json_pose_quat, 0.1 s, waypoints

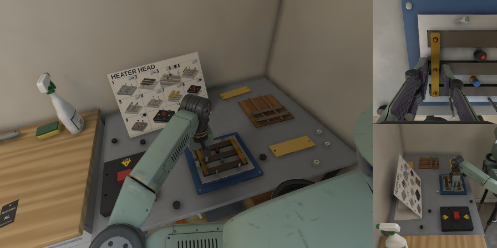R 538 115 897, 0 0 -100, 0 -100 0, 23. Base. Camera 160 205 1459, 71 -10 -69, -25 -96 -11
{"arm": {"position": [0.538, 0.115, 0.897], "rotation": [0.002, 1.000, -0.002, 0.000], "gripper": 0.023}, "base": [0.000, 0.000, 0.000]}

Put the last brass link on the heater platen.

{"arm": {"position": [0.541, 0.110, 0.917], "rotation": [0.001, 1.000, 0.000, 0.000], "gripper": 0.030}}
